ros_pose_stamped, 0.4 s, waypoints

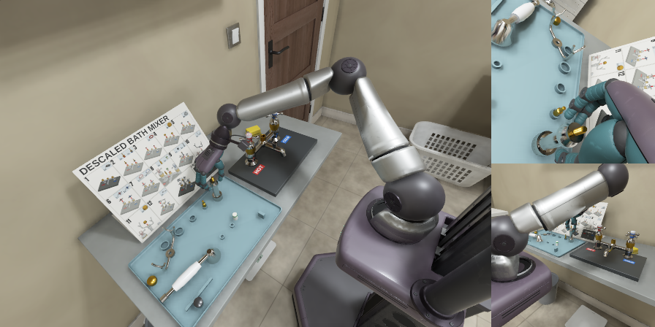R 572 188 914, 0 0 -100, 19 98 0, 37, tips 15 21 124, 24 73 125, 6 73 125, -10 40 65, -22 39 59. Base. Camera 121 470 1504, 50 -50 -71, -76 -65 -9
pose: {position: {x: 0.5719, y: 0.1882, z: 0.9144}, orientation: {x: -0.093, y: -0.996, z: 0.001, w: 0.000}}
gripper: {position: 0.0372}
thumb: {thumb_x: 0.0148, thumb_y: 0.0208, thumb_z: 0.1240}
index: {index_x: 0.0240, index_y: 0.0729, index_z: 0.1252}
middle: {middle_x: 0.0061, middle_y: 0.0730, middle_z: 0.1251}
ring: {ring_x: -0.0100, ring_y: 0.0397, ring_z: 0.0649}
little: {little_x: -0.0216, little_y: 0.0389, little_z: 0.0585}
base: {forward: 0.0000, left: 0.0000, turn_left: 0.000}

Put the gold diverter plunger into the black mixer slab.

pose: {position: {x: 0.5726, y: 0.1979, z: 0.9682}, orientation: {x: -0.146, y: -0.989, z: 0.001, w: 0.001}}
gripper: {position: 0.0293}
thumb: {thumb_x: 0.0148, thumb_y: 0.0248, thumb_z: 0.1240}
index: {index_x: 0.0240, index_y: 0.0689, index_z: 0.1252}
middle: {middle_x: 0.0061, middle_y: 0.0680, middle_z: 0.1251}
ring: {ring_x: -0.0100, ring_y: 0.0397, ring_z: 0.0657}
little: {little_x: -0.0206, little_y: 0.0389, little_z: 0.0599}
base: {forward: -0.0001, left: 0.0000, turn_left: 0.000}
